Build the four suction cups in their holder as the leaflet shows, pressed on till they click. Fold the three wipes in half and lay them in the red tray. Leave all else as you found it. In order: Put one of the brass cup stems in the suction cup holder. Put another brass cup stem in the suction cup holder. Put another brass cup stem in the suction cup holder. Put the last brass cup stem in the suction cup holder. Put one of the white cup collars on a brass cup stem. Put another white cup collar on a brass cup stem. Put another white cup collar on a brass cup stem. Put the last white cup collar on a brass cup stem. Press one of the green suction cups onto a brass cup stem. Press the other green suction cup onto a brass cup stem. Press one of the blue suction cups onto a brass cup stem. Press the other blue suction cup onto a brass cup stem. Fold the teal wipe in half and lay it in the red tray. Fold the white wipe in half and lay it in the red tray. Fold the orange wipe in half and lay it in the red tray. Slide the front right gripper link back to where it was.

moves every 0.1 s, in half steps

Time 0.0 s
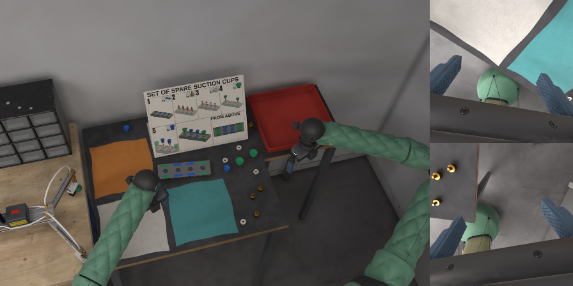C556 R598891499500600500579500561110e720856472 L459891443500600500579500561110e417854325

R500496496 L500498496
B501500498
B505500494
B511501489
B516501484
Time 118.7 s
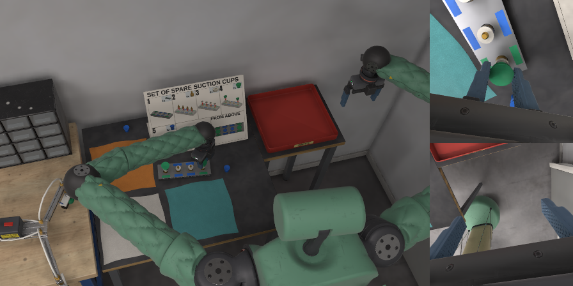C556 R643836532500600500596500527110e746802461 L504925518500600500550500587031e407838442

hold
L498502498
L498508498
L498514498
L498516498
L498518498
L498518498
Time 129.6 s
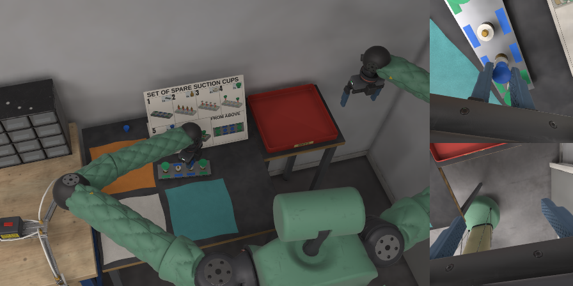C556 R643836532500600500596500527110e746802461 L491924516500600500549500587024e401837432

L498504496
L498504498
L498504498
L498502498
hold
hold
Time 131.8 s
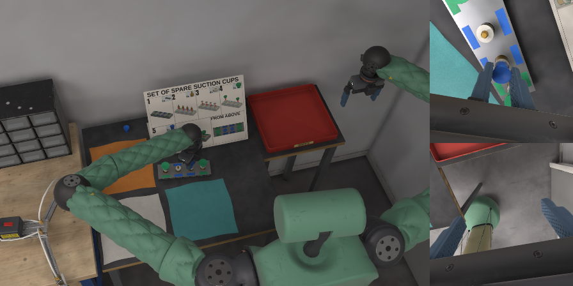C556 R643837533500600500596500527110e745802461 L491926516500600500549500587024e401839433

L500508498
L500504496
L500502496
L498498496
L498494496
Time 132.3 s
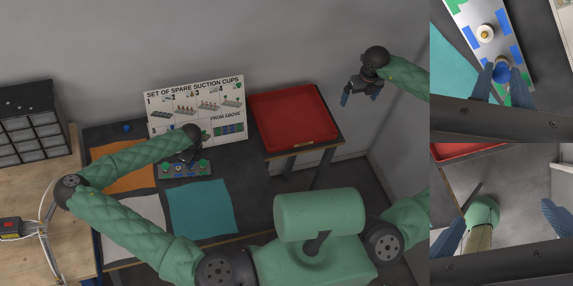C556 R643836533500600500596500527110e746802461 L491926516500600500549500587024e401839432

L500490496
hold
L500494498
hold
hold
L498500498
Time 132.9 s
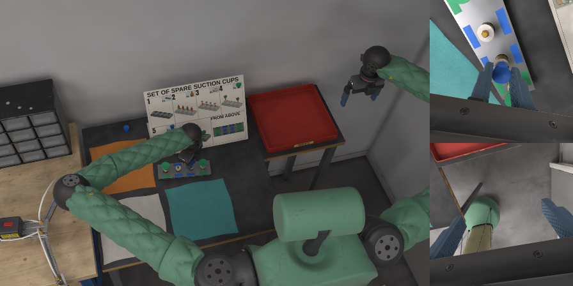C556 R643836532500600500596500527110e746802461 L491925516500600500549500587024e401838432

L498502498
L498504498
L500504498
hold
L500500498500500498513
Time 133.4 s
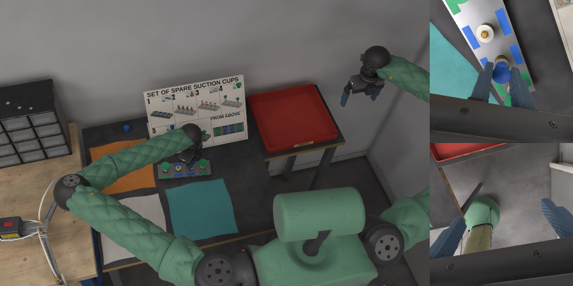C556 R643836532500600500596500527110e746802461 L491926516500600500549500587024e401839432

hold
hold
hold
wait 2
L498496496
L498486496
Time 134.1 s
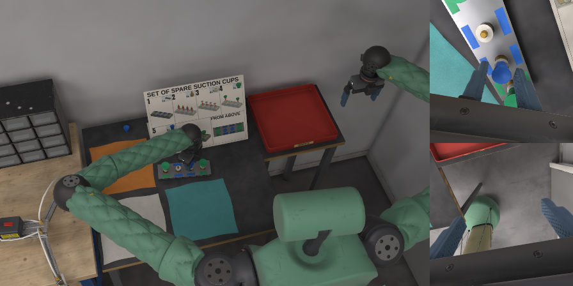C556 R643836532500600500596500527110e746802461 L491926516501600500549499587037e401839432

L498474498
L494464497500502500500
L488458497500504500500e498478500
L468466498500508500500
L444478497500514500500
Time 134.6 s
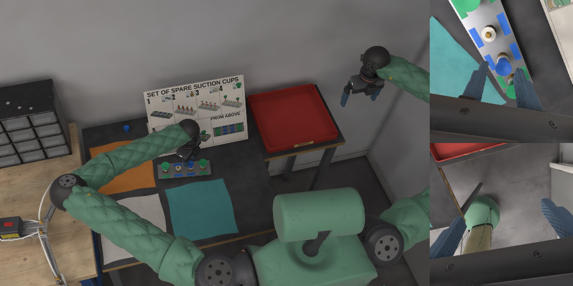C556 R643837532500600500596500527110e746803461 L490919516501600500551499586037e399835429

L422490495500522500500
L412496495500526500503
L406498495500526500500e477498455
L410498495500526500500e479494457
L406498495500526500500e483494462
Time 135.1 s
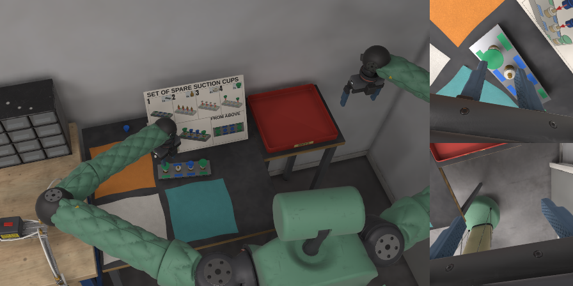C556 R643836532500600500596500527110e746801461 L466917515501600500570499572040e392833416

L406502495500526502500e483498462
L406498495502526502500
L408496497502526500500
L411498499500524500500
L416500508500522500500
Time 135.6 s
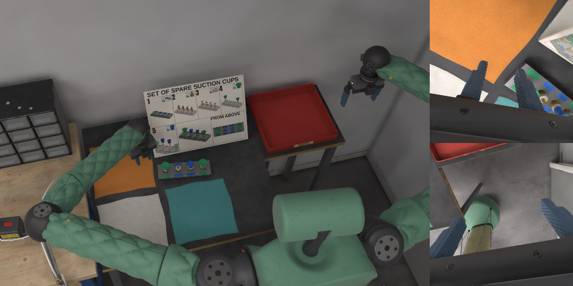C556 R643836532500600500596500526110e746803461 L441917515501600500585499553040e387833403

L427500521500522500500e503500508
L437500535500518500500e509500525
L451500552500514502500e517502546
L460502566500514502500e523504561
L468502577502512500500
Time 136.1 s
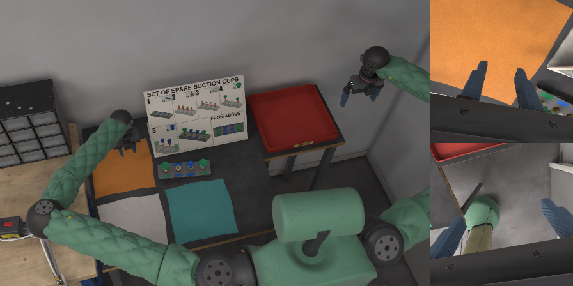C556 R643836532500600500596500526110e746803461 L426918526501600499592499538040e389833408

L474500583502510500500
L475502586500510502500
L477502586500508502500e546514588
L475502586502508500500e549510591
L477502586502510500500
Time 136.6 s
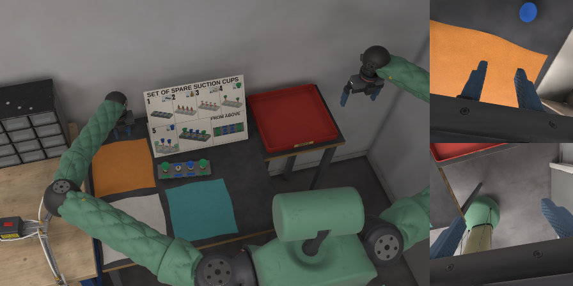C556 R643836533500600500596500527110e746802461 L418919549501600499595499530040e398835427

L486504579
L498508568502504502500
L508516553
L514524536
L510528517502500500500
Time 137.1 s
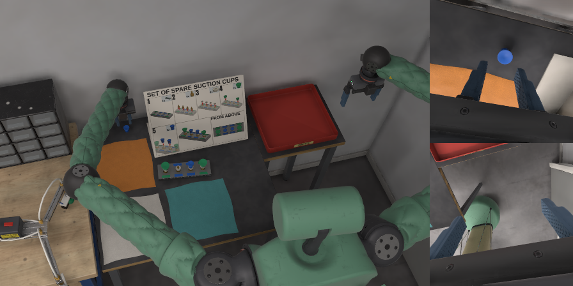C556 R643836533500600500596500527110e746802460 L418924566501600499596500526040e408839442

L503528504e523520525
L498526498
L500518498
L500510498
hold
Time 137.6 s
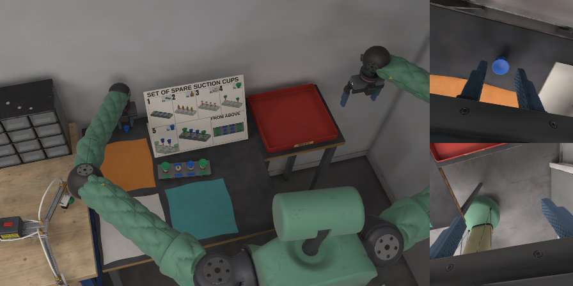C556 R643836532500600500596500527110e746802460 L419930567501600500597499526040e410842444

hold
hold
L498500496
L498506496
L498514496
L498518496
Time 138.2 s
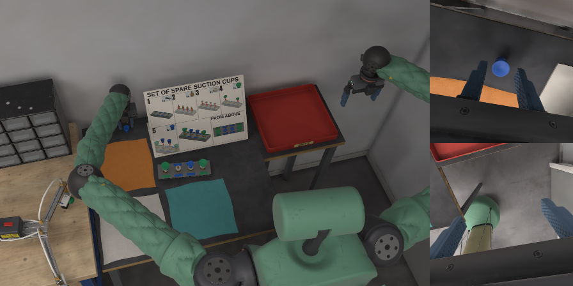C556 R643836532500600500596500527110e746802460 L419932567501600500597499526040e410843444

L498516496
L498512498
L500510498
L500508498
hold
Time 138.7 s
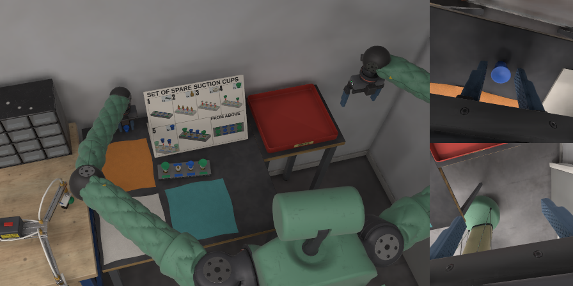C556 R643836532500600500596500527110e746802460 L419936567501600500597500526040e410845444

hold
L498496496502500500460
hold
hold
L500498498
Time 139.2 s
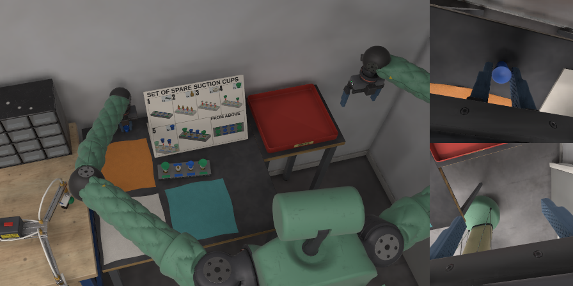C556 R643836532500600500596500527110e746802460 L419935567500600501597499526024e410845444

hold
hold
hold
hold
L500500498500500500500
hold
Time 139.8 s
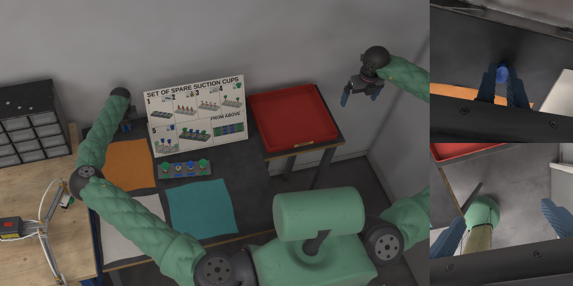C556 R643836532500600500596500527110e746802461 L419935567500600500597500526015e410845444

hold
hold
L500486498
L498472498
L498454496500500500500e507484511
L497444490e503476508
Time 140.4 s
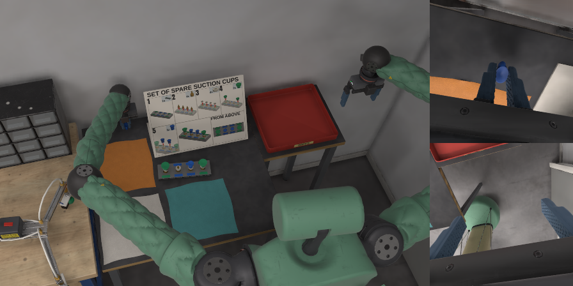C556 R643836533500600500596500527110e746802460 L419929567500600500597500526015e409842443

L492438467
L487446442500498500500
L493460423500496500500
L506476416498494498500
L517484411498492498500e466490446
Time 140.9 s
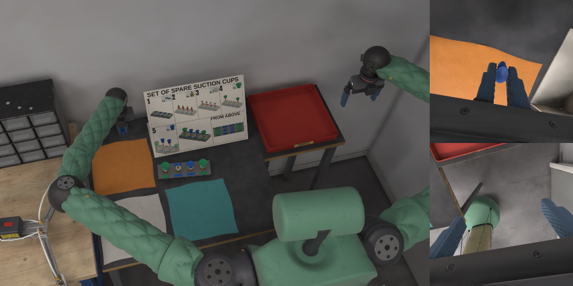C556 R643836532500600500596500526110e746802460 L419919550500600500596500529016e399835429

L523486412498490500500e470490448
L525488412498490500500e472494446
L527488411498490498500e474496446
L527488411500490498500e476496447
L529490413500490500500e480496451
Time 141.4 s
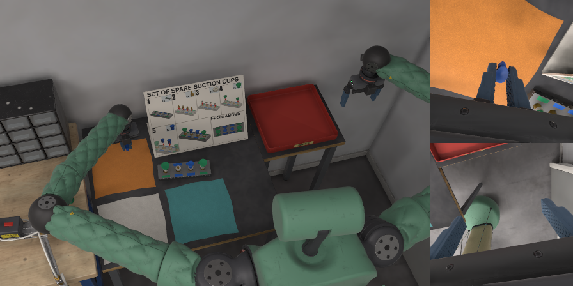C556 R643836532500600500596500527110e746802461 L425916529500600500593500537016e389832410

L535492424498488500500
L544492437498484498500
L554492452500480498500
L563494465500476500500
L575496479498474500500
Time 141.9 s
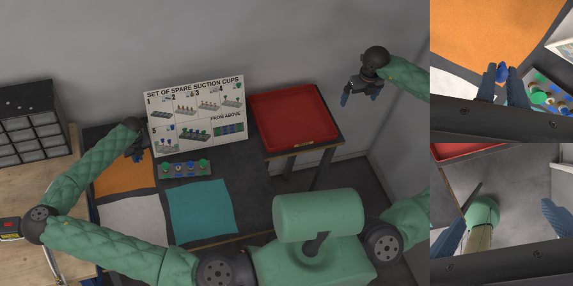C556 R643836532500600500596500526110e746803461 L440915514500600500584500554016e386832401

L584496490498470500500e515498544
L587498496500468500500
L591496501500468500500
L589498501500470498500
L585498500500470498500
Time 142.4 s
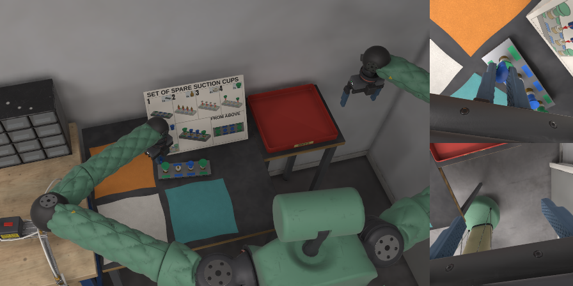C556 R643836533500600500596500527110e746802461 L461914514500600500568500574016e390832412

L575498499500472500500e525504555
L564496502500476500500e522500549
L554498501500480500500e521504543
Re493500511 L538504499500486500500e516510532
L522504499502492498500e511506522
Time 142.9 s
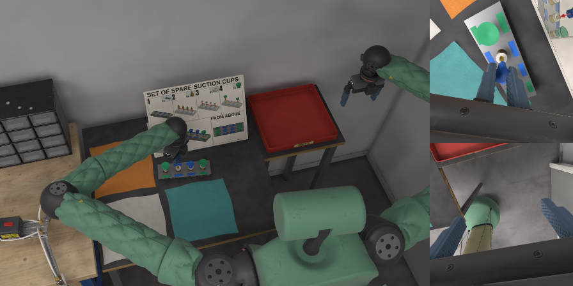C556 R643837532500600500596500527110e746801461 L478915515500600500550500586016e395832422

L508514497
L500504498
L498502498500500500500
hold
hold
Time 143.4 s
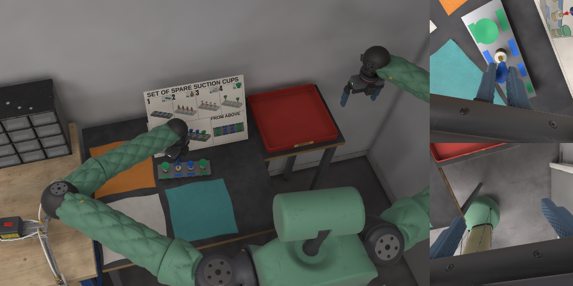C556 R643836532500600500596500527110e746802461 L478917515500600500550500587016e395833423

hold
hold
L498498496
L498502496
L498506496500498502500
L498510498
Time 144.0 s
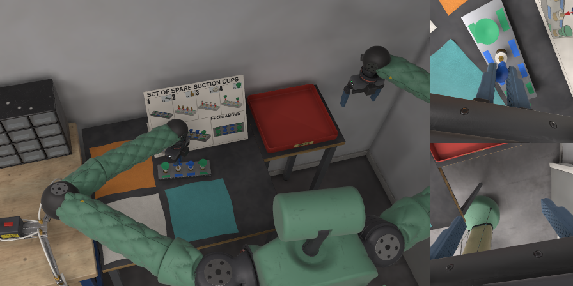C556 R643836532500600500596500526110e746802461 L478918514500600500549500587016e395834423

L498510498500500500500
L498508496
L498508496
L498508496
L498508498
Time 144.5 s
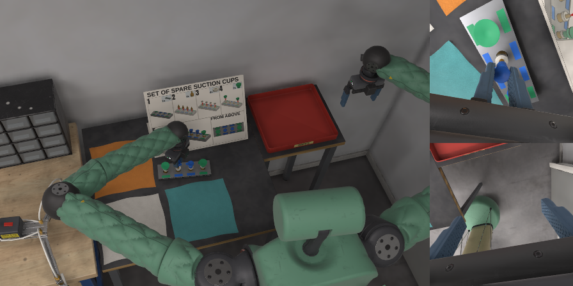C556 R643836532500600500596500527110e746802461 L478921514500600500549500587020e395835423

L498508498
L498508498
L498506498
L498504498
L498504496
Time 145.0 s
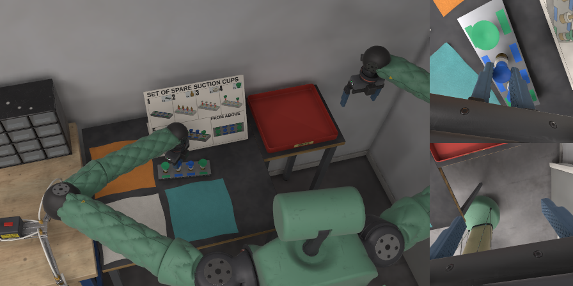C556 R643836532500600500596500527110e746802461 L478923514500600500549500587024e396837423

L500504496
L500504498
L498504498
L498502498
L498502498
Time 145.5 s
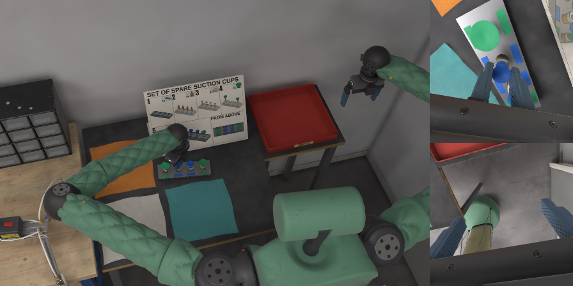C556 R643836533500600500596500527110e746802461 L478925514500600500549500587024e396837423

L498504498
L498504498
hold
hold
L498502498
L498508498
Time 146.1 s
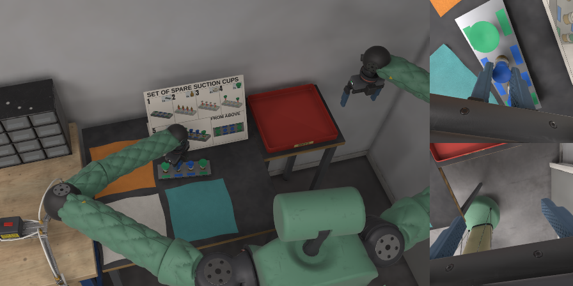C556 R643836532500600500596500527110e746802461 L478925514500600500549500587024e396838424

L498514498
L498516496
L498518498
L498518498
L498520498
hold
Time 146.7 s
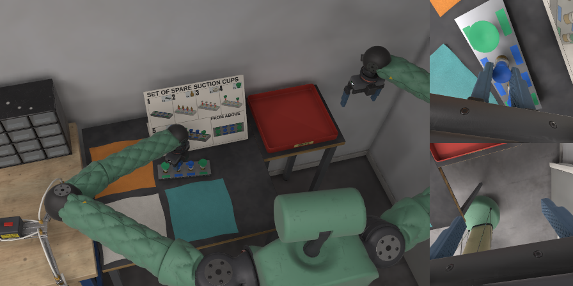C556 R643836532500600500596500527110e745802461 L478926514499600500549501587024e396838424

L498522498
hold
hold
L498520496
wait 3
L498504498
L498510496
L498508496
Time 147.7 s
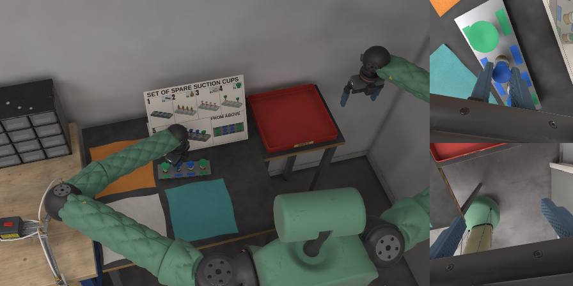C556 R643837533500600500596500527110e745802461 L478926514500600499549501587024e396838424

L498506496
L498502496
L498498496
L498494496
L498490498
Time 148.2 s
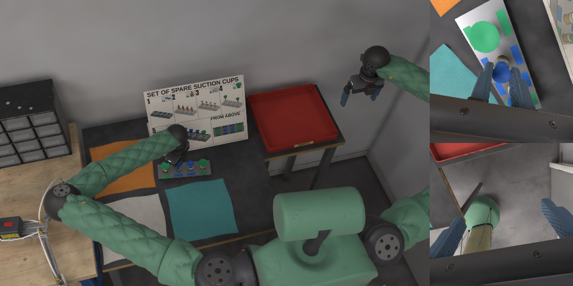C556 R643836533500600500596500527110e746802461 L478925514500600500549500587024e396838423

hold
hold
hold
hold
L498500498
L498502498
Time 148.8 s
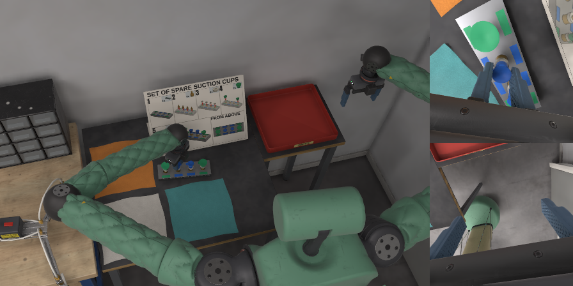C556 R643836532500600500596500527110e746802461 L478925514500600500549500587024e396838423

L500504496
L500504496
hold
L498500498500500500513
hold
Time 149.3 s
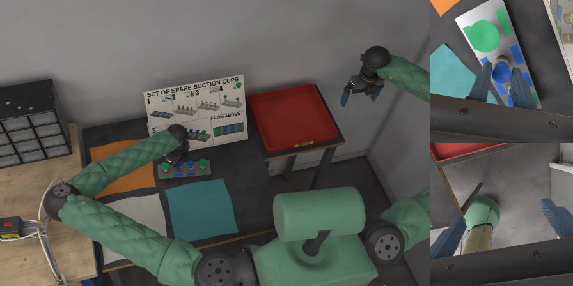C556 R643836532500600500596500527110e746802461 L478926514500600500549500587037e396839423

hold
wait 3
L498496498
L498490498
L498484498
L498476498
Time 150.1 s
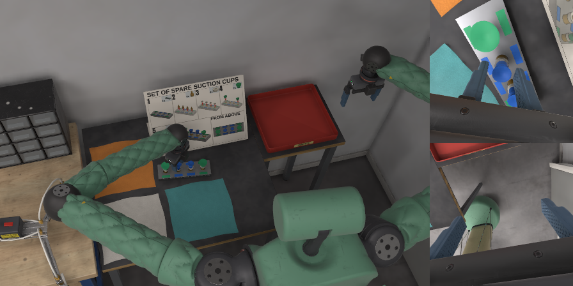C556 R643836532500600500596500527110e746802461 L478924514500600500549500587037e396838423

L500468498
L500468498
L498474498e505490509
L498482498e503488508
L498486498e503492508
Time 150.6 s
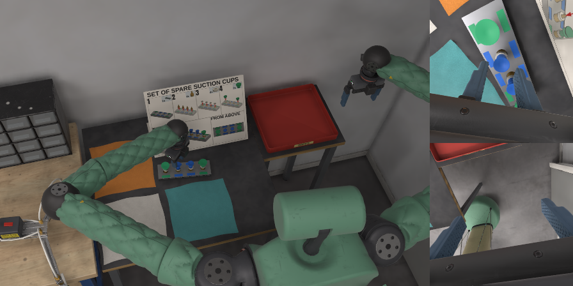C556 R643836532500600500596500527110e746802461 L478918514500600500549500587037e395834423

Le503506506
L498492498
hold
hold
hold
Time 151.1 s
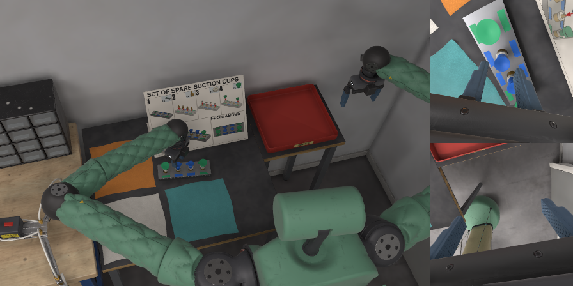C556 R643836532500600500596500527110e746802461 L478917514500600500549500587037e395835422

Re491494511 Le506480515
Le509458521
Re493494509 Le511448524
L500496498e515446524
Le513450522
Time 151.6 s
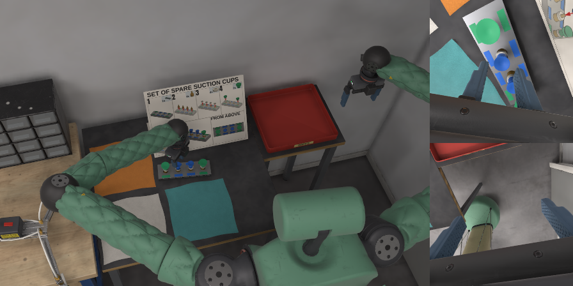C556 R643836532500600500596500526110e746802461 L478917514500600500549500587037e396824425

Re492496513 Le517450522
Le521444527
Le521450525
Le523446525
Le525450527
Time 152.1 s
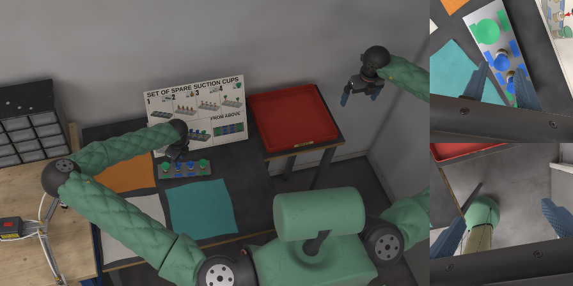C556 R643836533500600500596500527110e746802461 L478917514500600500549500587037e400809429

Le527450527
Le531448528
Le529456526
hold
hold
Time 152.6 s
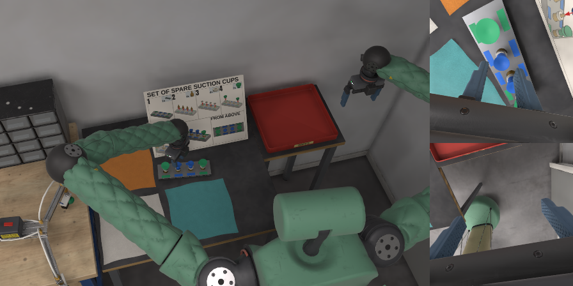C556 R643836533500600500596500527110e746802461 L478917514500600500549500587037e406796433

hold
hold
hold
R491502493500504500500 L499498494500504500500
R483508488500506500500 L499498490500510500500e494526501
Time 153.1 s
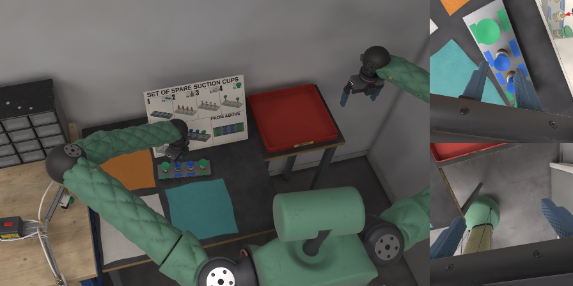C556 R643837532500600500597500525110e746802461 L478917514500600500550500586037e406796433

R472516484500510500500 L500500486500516500500e483540492
R462520481500512500495 L500500484500520500503e479550489
R453524476500516500500 L500500480500524500500e479552487
R449530474500520500492 L501500476500528500504e483548488
R441538469500522500500 L501500472500534500500
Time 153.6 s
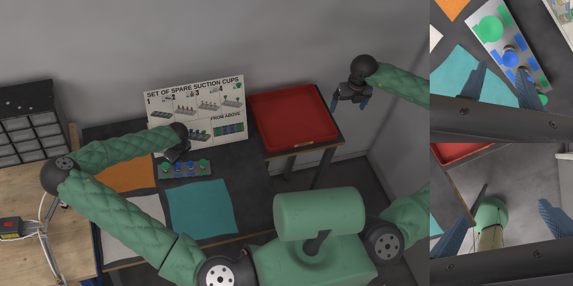C556 R633844528500600500599500513102e742800465 L478917510499600500566501575041e400807427

R438540466502524500497 L501498472500536498500
R436540466502524500500e462478544 L501498472502536498500
R434540466500524500497e458474547 L501500472500536500500
R432542465500526502500e452476551 L502500470500536500500
R432542465500526502497e452480551 L501502472500536500504
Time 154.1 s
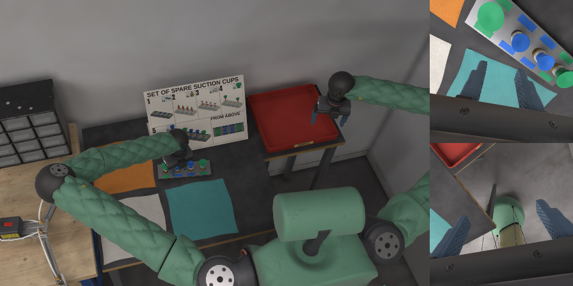C556 R616855519500600500599500490096e734795475 L479918503500600500587500549041e397809423

R432542465500526500500e447480554 L501500472500536500500
R432544465500524500497e441482557 L501500472500536500505
R434542466500524502500e439484555 L501500472500536500500
R432542464500526502497e433484556 L502500470500538500506e491520489
R434540466500526500500 L502500470500536500500e491524489
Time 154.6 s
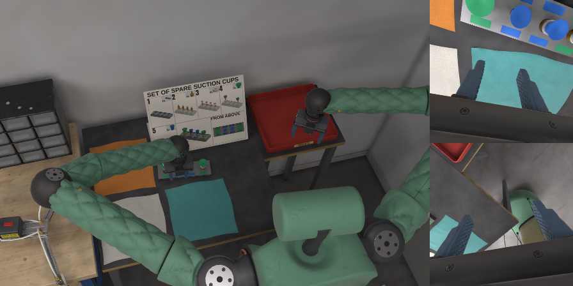C556 R598868511500600500594500467087e720790488 L480919496500600500599500517047e395810419

R432542465500526500497 L502500470500536500500
R433542468500524500500 L503498472500536500500
R434544466502524502497 L503500472500536500503
R434542466502526502500e417498554 L503500472500536500500
R434542466500526502497e411498552 L503500472500536500500e495514491
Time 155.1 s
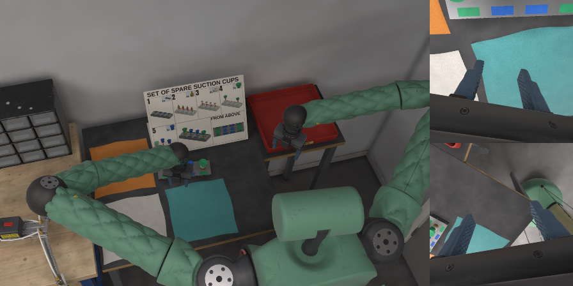C556 R579880502500600500584500445081e700787502 L480919489500600500599500483050e392812414

R434542466500526500500e407502551 L503498472500536500500e493516491
R436544466500524500497e409510549 L504500470500536500500e495512491
R436544466500524500500e408512547 L504500470500538500500e497504496
R436542466500526502497e408516543 L503500472500536500504e498502496
R436542466500526502500e407520539 L505498472500536500500e497504496
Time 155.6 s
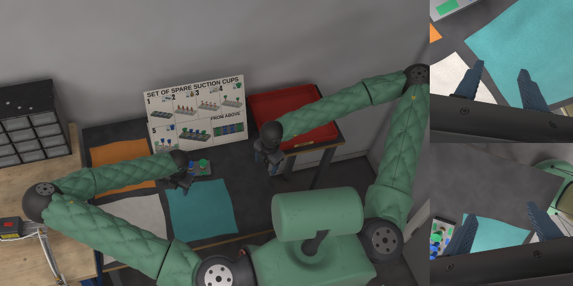C556 R561892494501600500569499427072e676787513 L481920482500600500587500451054e390813410

R435544468502526502497 L505498472500536500500e493516489
R437544468502524500500 L505500472500536500500e495518491
R438542466500524500497 L505500472500536500500
R438542466500526502500 L503498472500536502500
R435544468500526502497 L506498470500536502503
